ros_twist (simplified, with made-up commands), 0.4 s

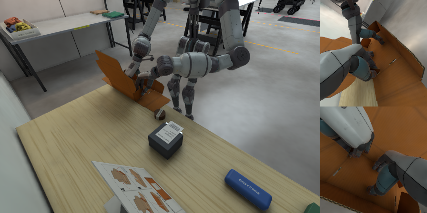R 629 4 23, 1 -1 -100, 100 1 1, 69, tips 21 14 153, 30 102 154, 6 104 154. L 659 127 44, 39 -6 -92, -5 99 -9, 0, tips 19 -48 152, 30 -65 153, 6 -66 153. Base. Camera 1155 769 643, -53 -52 -67, -69 73 -2

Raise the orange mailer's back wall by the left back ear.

right_twist: {linear: {x: 0.000, y: 0.000, z: 0.000}, angular: {x: 0.00, y: 0.00, z: 0.00}}
right_gripper: {position: 0.070}
right_thumb: {thumb_x: 0.000, thumb_y: 0.000, thumb_z: 0.000}
right_index: {index_x: 0.000, index_y: 0.000, index_z: 0.000}
right_middle: {middle_x: 0.000, middle_y: 0.000, middle_z: 0.000}
left_twist: {linear: {x: 0.008, y: -0.037, z: -0.021}, angular: {x: 0.05, y: 0.42, z: 0.53}}
left_gripper: {position: 0.000}
left_thumb: {thumb_x: -0.001, thumb_y: 0.030, thumb_z: 0.016}
left_index: {index_x: 0.001, index_y: -0.017, index_z: 0.009}
left_middle: {middle_x: -0.001, middle_y: -0.009, middle_z: 0.007}
cmd_vel: {linear: {x: 0.000, y: 0.000}, angular: {z: 0.000}}
